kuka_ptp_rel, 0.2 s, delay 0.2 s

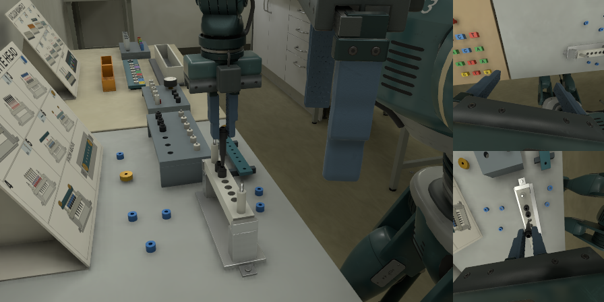R joints 117 11 -109 103 -66 73 -26, 376 15 180, 0 0 -100, -94 -34 0, 15. L joints 19 119 11 122 131 -99 33, 272 352 341, 0 0 -100, 0 -100 0, 110. Torso joints 409. Base. Camera 325 633 458, 7 -89 -46, -100 -7 0

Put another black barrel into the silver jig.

R: PTP_REL {A1 -0.26, A2 -0.15, A3 -0.20, A4 0.00, A5 -0.29, A6 -0.27, A7 0.15}
R: GRIP(0.0)
